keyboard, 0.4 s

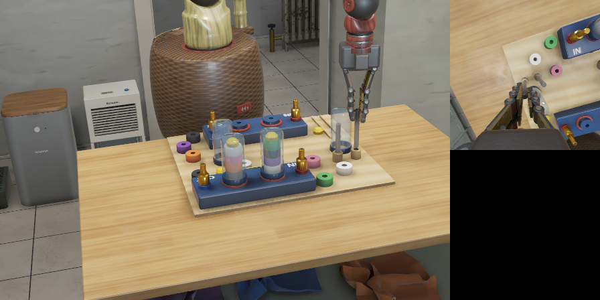R 294 634 1485, 0 100 -1, -100 0 4, 9. Base. Camera 769, -2 44 90, 100 6 0

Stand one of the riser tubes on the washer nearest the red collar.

> a17 r78 w15 q5 x3
